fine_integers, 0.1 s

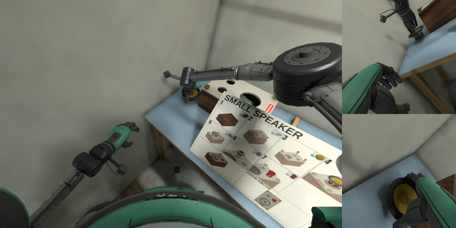R 616 -101 48, -4 2 -100, 90 -43 -5, 96, tips 1 13 125, 22 131 108, 4 129 111, -13 128 108, -30 123 86. L 370 166 37, 39 -15 -91, -84 35 -41, 46, tips 15 -17 124, 21 -77 125, 4 -77 125, -13 -77 121, -27 -79 109. Base. Head 0 50. Camera 107 -10 572, 59 1 -81, 0 -100 -1
61609,-10113,4755,-26248,-16578,433,9600,139,1315,12529,2230,13064,10792,379,12885,11102,-1274,12848,10753,-2986,12266,8636,36953,16586,3713,-15923,23688,-5047,4552,1516,-1675,12419,2110,-7735,12491,392,-7719,12545,-1263,-7722,12146,-2734,-7930,10939,0,0,0,-15,8721

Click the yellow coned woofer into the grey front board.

61673,-10129,4977,-26275,-16599,424,8655,446,3934,12453,2031,12159,11352,375,12256,11359,-1233,12412,10999,-2969,12306,8582,36927,16591,3715,-15925,23687,-5051,4584,1524,-1660,12419,2120,-7799,12569,445,-7759,12541,-1260,-7727,12143,-2776,-7896,10898,-5,-3,-1,-17,8717
